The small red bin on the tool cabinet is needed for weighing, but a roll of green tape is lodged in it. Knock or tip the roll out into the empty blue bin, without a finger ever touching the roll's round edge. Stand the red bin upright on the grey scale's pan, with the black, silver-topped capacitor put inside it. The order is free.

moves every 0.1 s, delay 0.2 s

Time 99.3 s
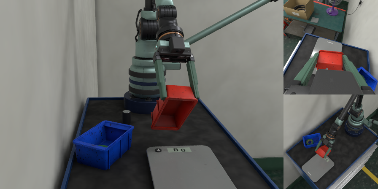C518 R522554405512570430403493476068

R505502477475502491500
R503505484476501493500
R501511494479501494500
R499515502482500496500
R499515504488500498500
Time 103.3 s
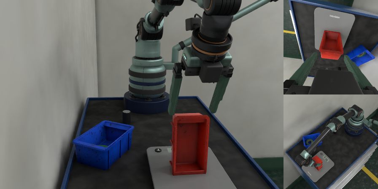C518 R525558394493591541402500482080

hold
R500505500
R500510499
R500517499499500500500
R500522499
R500524499
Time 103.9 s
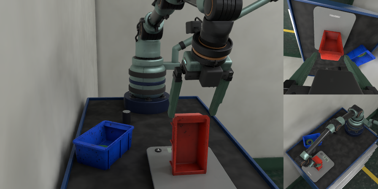C518 R525560393493591541402500482080

R500524499
R501518499
R501512500500500500460
R500506500499500500460
R500502500500500500460
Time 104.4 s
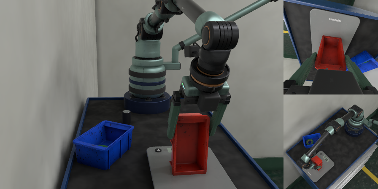C518 R525572393493591540402500482080

R500500500500500500490
R500499500500500500490
R500494500500500500490
R500489499499500500500
R501489500493499499500
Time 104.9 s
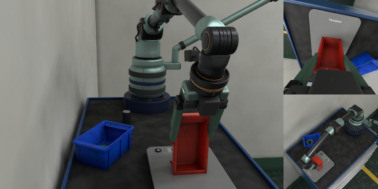C518 R525573393493591540402500482069

R502491500487499497500
R502492500484500497500
R501494500483500497500
R501496501480500496500
R501498502476499495500
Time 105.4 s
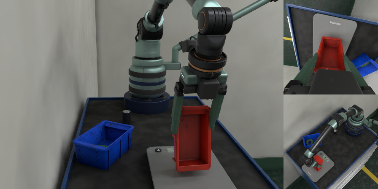C518 R526568393495597524402500482069

R500500502474500495500
R500503502472500495500
R500506501471500494500
R500508501471500494500
R499509502473500495500
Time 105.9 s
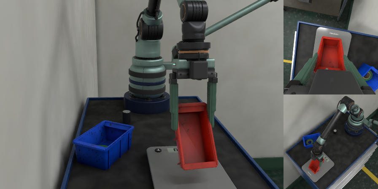C518 R526567393504598479402500481069

R499511502474500495500
R500512502475500495500
R500513502476500495500
R500514501478500496500
R500517500481500496500
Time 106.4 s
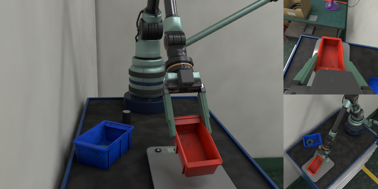C518 R526573394513574434402500481069

R500518500485500497500
R500516501490500498500
R500512500494500499500
R500508499
R500505499499500500511
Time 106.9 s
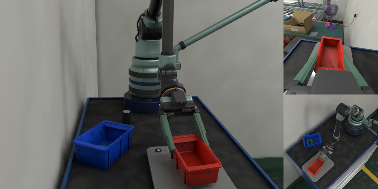C518 R526582395516549414402500481069

hold
R500503501501500500500
hold
hold
hold
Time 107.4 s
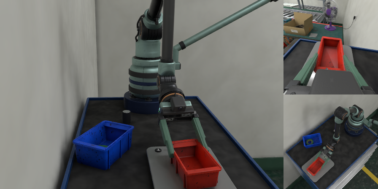C518 R526584395517546413402500481069

hold
hold
hold
hold
hold
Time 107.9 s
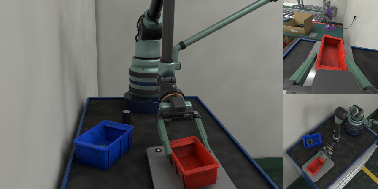C518 R526585395516547413402500481080

R500494500502500500500
R500487501505500501500
R500480501508500502500
R499475502511500502500
R493475506514502502500
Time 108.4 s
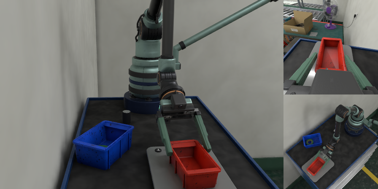C518 R526582395516550415402500481080

R485479512516503503500
R472489523518506503500
R460500534520509503500
R457505540522511502500
R459506543523511501500
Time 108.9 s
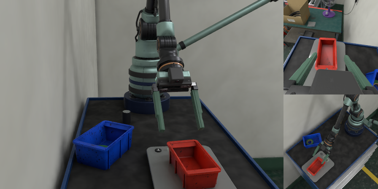C518 R519571401510571431401500486080

R461508546523511501500
R463509548523511500500
R466509551524512499500
R470509553524512498476
R474510555524512497500
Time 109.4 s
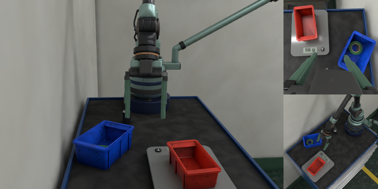C518 R499574425498593464400500506080

R478512557525512495500
R484513558525512494500
R490512556524512493500
R497510545520510494500
R502508530514507495500
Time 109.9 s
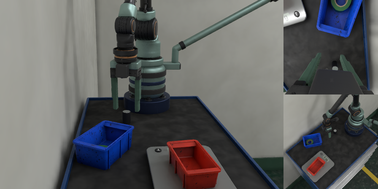C518 R486579454502600508404500528056

R503505515508504498500
hold
R502500500
hold
R500501500
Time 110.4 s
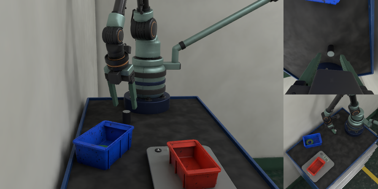C518 R485582469512595529408500539056

R500505501
R501509503500500500500
R502515505
R502520506
R502518505
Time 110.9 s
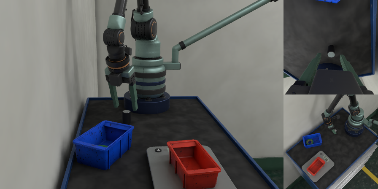C518 R486584469512595529408500539056

R501512503
hold
R500501500
R500500500
hold
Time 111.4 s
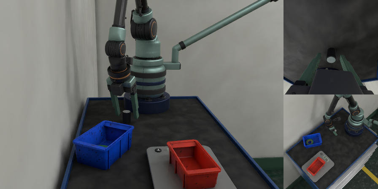C518 R487592471512595529408500539056

R500500500500500500460
R500500500500500500460
R500500500500500500460
R500500500500500500473
R500499500
R500494500501500500500
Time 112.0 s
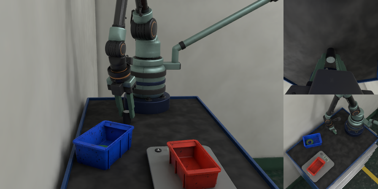C518 R487592471512595529408500539027

R500487500502500499500
R500477494502499499500
R500469486502497499500
R500470470504493499500
R501476456506491498500
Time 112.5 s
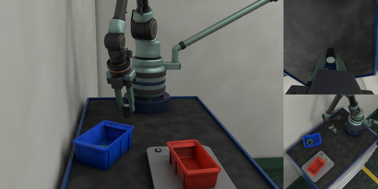C518 R487584469512594531407500537027

R505481449506490498500
R508484447504489499500
R512486447503489499500
R515488448502489499500
R519491448500490500500
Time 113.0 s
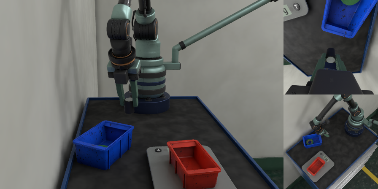C518 R491572442507590542402500518027

R522494449499490500500
R526496450498490500500
R529498451496490500500
R533500453495490500500
R535501455494490499500
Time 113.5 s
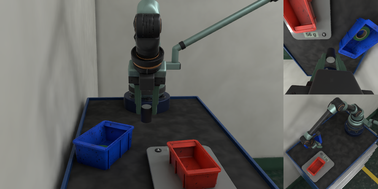C518 R503568417500590543400500501027

R538503456493490499500
R538505460493491499500
R530510471495493499500
R518513482496496499500
R508510491
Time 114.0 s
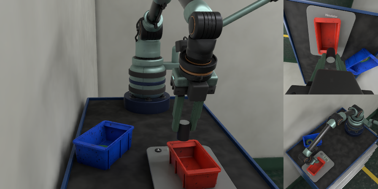C518 R524569395494594533401500484027

hold
hold
hold
hold
R499507500
R500514500
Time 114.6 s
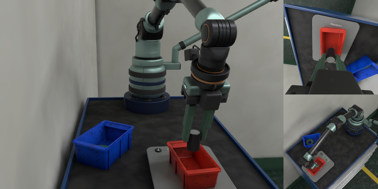C518 R527573392494595530402500481027

R500520500
R500522500
R500520500
R500517500
R500512500
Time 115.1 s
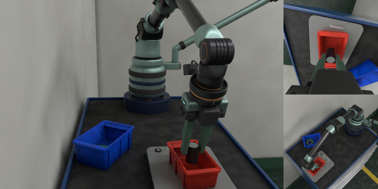C518 R527581392494595530402500481027

R500508500500500500510
R500503500500500500508
hold
hold
hold
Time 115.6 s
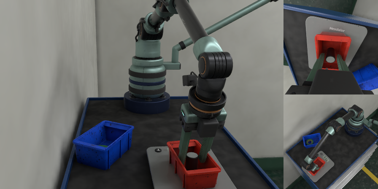C518 R527586392494595530402500481035

hold
R500492500
R500481500
R500469500
R500460499499500500500
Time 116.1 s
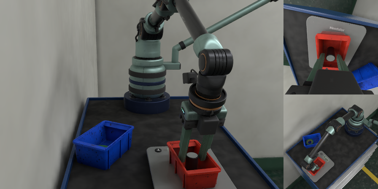C518 R527582392494595530402500481035

R500453499496500499500
R500451499494500499540
R500459499495500499540
R500471499496500499540
R500485500
